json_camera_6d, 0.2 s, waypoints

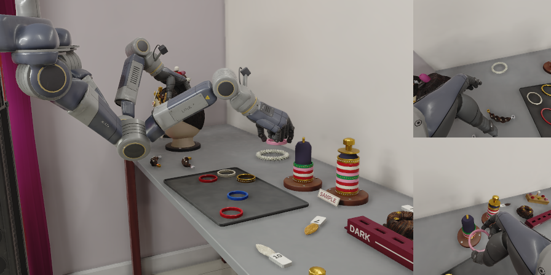R 198 3 1262, 19 71 68, 95 5 -32, 36, tips 15 12 124, 15 82 125, 6 44 68, -10 41 60, -22 40 55. L -87 -121 1559, 25 97 -4, -75 17 -64, 96, tips 15 12 123, 21 -106 124, 4 -106 125, -13 -107 122, -28 -104 102. Base. Camera 1209, -3 -97 -22
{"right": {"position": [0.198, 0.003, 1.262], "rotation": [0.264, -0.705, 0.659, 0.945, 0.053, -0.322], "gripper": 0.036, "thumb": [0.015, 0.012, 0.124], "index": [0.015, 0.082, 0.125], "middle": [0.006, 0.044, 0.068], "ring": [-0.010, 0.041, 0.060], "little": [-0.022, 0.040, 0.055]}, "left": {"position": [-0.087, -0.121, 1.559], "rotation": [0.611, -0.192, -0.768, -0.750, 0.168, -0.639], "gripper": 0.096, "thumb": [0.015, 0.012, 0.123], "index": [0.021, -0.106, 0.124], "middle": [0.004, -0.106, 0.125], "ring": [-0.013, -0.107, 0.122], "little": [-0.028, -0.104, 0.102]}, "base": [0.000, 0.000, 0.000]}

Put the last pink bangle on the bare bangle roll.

{"right": {"position": [0.241, -0.012, 1.281], "rotation": [0.224, -0.711, 0.667, 0.958, 0.034, -0.285], "gripper": 0.021, "thumb": [0.016, 0.017, 0.124], "index": [0.015, 0.079, 0.125], "middle": [0.006, 0.044, 0.069], "ring": [-0.010, 0.041, 0.060], "little": [-0.022, 0.040, 0.055]}, "left": {"position": [-0.087, -0.121, 1.559], "rotation": [0.611, -0.192, -0.768, -0.750, 0.168, -0.639], "gripper": 0.096, "thumb": [0.015, 0.012, 0.123], "index": [0.021, -0.106, 0.124], "middle": [0.004, -0.106, 0.125], "ring": [-0.013, -0.107, 0.122], "little": [-0.028, -0.104, 0.102]}, "base": [0.000, 0.000, 0.000]}
